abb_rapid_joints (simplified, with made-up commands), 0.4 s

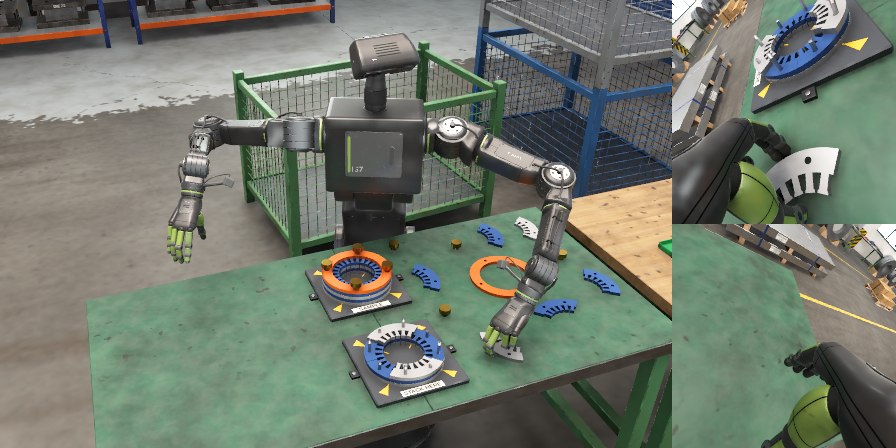R joints 112 114 -108 124 70 -62 24, 334 -483 169, 0 1 -100, 99 -17 0, 96, tips 15 -12 123, 21 106 124, 4 106 125, -13 107 122, -28 104 102. L joints 63 66 -85 83 108 -38 -44, 502 345 15, 0 -1 -100, -70 71 -1, 58, tips 15 -10 124, 24 -84 126, 7 -83 126, -10 -40 66, -21 -39 59. Torso joints 445. Base. Camera 1861 49 1217, -84 -8 -53, -8 100 -1
T_ROB_R: MoveAbsJ [111.9,114.3,-108.5,124.1,69.9,-61.8,23.5], v10, fine, tool0;
T_ROB_R: g_MoveTo 96.0;
T_ROB_R: Set_thumb [15.0,-12.1,123.1];
T_ROB_R: Set_index [21.1,105.7,124.2];
T_ROB_R: Set_middle [4.0,106.3,125.3];
T_ROB_R: Set_ring [-12.5,106.7,121.6];
T_ROB_R: Set_little [-28.1,104.4,102.2];
T_ROB_L: MoveAbsJ [63.2,65.6,-85.3,83.0,108.1,-37.9,-43.9], v10, fine, tool0;
T_ROB_L: g_MoveTo 58.5;
T_ROB_L: Set_thumb [14.8,-10.0,124.4];
T_ROB_L: Set_index [23.8,-83.6,125.7];
T_ROB_L: Set_middle [6.6,-83.3,125.6];
T_ROB_L: Set_ring [-9.8,-40.0,65.9];
T_ROB_L: Set_little [-21.4,-39.2,59.2];
Set_torso [444.5];
Set_base [0.0,0.0,0.0];

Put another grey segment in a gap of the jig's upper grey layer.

T_ROB_R: MoveAbsJ [111.9,114.2,-108.5,124.1,69.9,-61.8,23.6], v10, fine, tool0;
T_ROB_L: MoveAbsJ [62.6,65.3,-85.2,82.6,108.2,-37.4,-44.3], v10, fine, tool0;
T_ROB_L: g_MoveTo 55.0;
T_ROB_L: Set_thumb [15.1,-13.2,124.3];
T_ROB_L: Set_index [23.8,-81.1,125.7];
T_ROB_L: Set_middle [6.6,-80.0,125.5];
T_ROB_L: Set_ring [-9.9,-40.0,66.1];
T_ROB_L: Set_little [-21.1,-39.3,59.3];
Set_base [0.1,-0.1,0.0];
